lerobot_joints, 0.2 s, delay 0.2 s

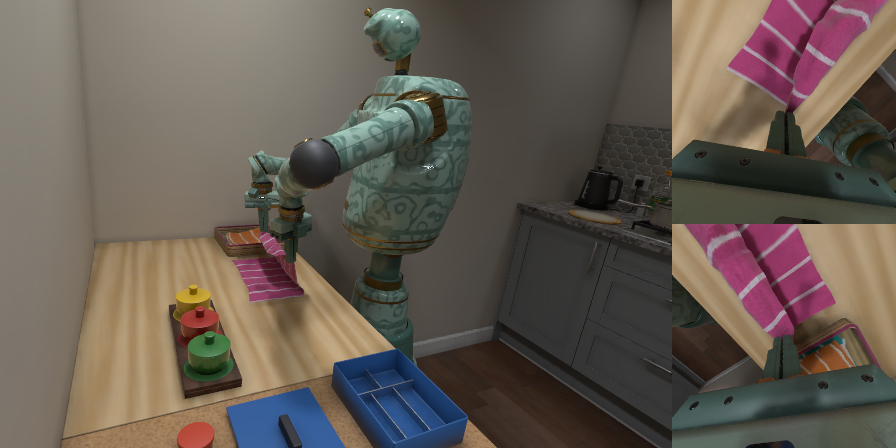R joints 41 30 -58 100 95 -121 11, 390 -142 124, -9 4 -100, 99 -5 -9, 1. L joints 73 36 -108 118 87 -80 62, 304 110 123, -6 -10 -99, -75 -65 11, 2. Torso joints 449. Base. Camera 351 1154 537, -15 -95 -28, -99 12 10
{"right_j1.pos": 41.1, "right_j2.pos": 29.5, "right_j3.pos": -58.1, "right_j4.pos": 100.2, "right_j5.pos": 94.7, "right_j6.pos": -121.5, "right_j7.pos": 10.6, "right_grip.pos": 1, "left_j1.pos": 72.6, "left_j2.pos": 35.8, "left_j3.pos": -107.9, "left_j4.pos": 118.0, "left_j5.pos": 86.6, "left_j6.pos": -79.6, "left_j7.pos": 61.7, "left_grip.pos": 2, "t1.pos": 448.9, "forward.pos": 0.0, "left.pos": 0.0, "turn_left.pos": 0.0}

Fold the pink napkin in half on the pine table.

{"right_j1.pos": 42.1, "right_j2.pos": 24.8, "right_j3.pos": -57.7, "right_j4.pos": 89.1, "right_j5.pos": 93.4, "right_j6.pos": -119.5, "right_j7.pos": 4.4, "right_grip.pos": 0, "left_j1.pos": 70.2, "left_j2.pos": 35.4, "left_j3.pos": -106.6, "left_j4.pos": 109.6, "left_j5.pos": 89.5, "left_j6.pos": -75.6, "left_j7.pos": 51.5, "left_grip.pos": 5, "t1.pos": 448.9, "forward.pos": 0.0, "left.pos": 0.0, "turn_left.pos": 0.0}
